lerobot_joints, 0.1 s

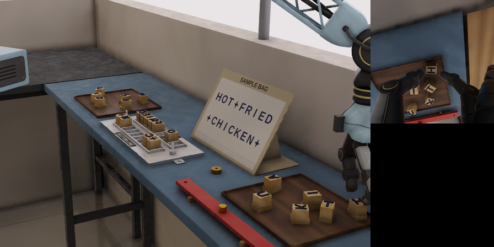R joints 69 66 -8 57 7 57 63, 313 -850 67, -3 -2 -100, -75 -66 4, 37, tips 0 -31 176, 30 125 157, 0 29 178, -30 124 157. Torso joints 556. Camera -700 -1039 535, 82 47 -33, 50 -87 0
{"j1.pos": 69.1, "j2.pos": 66.4, "j3.pos": -8.2, "j4.pos": 56.9, "j5.pos": 6.6, "j6.pos": 56.6, "j7.pos": 63.0, "grip.pos": 25, "thumb_x.pos": 0.0, "thumb_y.pos": -31.5, "thumb_z.pos": 176.1, "index_x.pos": 30.3, "index_y.pos": 124.5, "index_z.pos": 157.2, "middle_x.pos": 0.0, "middle_y.pos": 29.2, "middle_z.pos": 177.8, "ring_x.pos": -30.3, "ring_y.pos": 124.4, "ring_z.pos": 156.9, "t1.pos": 556.2}

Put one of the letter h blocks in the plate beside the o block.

{"j1.pos": 69.0, "j2.pos": 66.8, "j3.pos": -8.2, "j4.pos": 56.9, "j5.pos": 6.7, "j6.pos": 56.1, "j7.pos": 63.0, "grip.pos": 25, "thumb_x.pos": 0.0, "thumb_y.pos": -31.6, "thumb_z.pos": 176.0, "index_x.pos": 30.3, "index_y.pos": 124.0, "index_z.pos": 157.3, "middle_x.pos": 0.0, "middle_y.pos": 29.3, "middle_z.pos": 177.8, "ring_x.pos": -30.3, "ring_y.pos": 124.2, "ring_z.pos": 157.1, "t1.pos": 556.2}
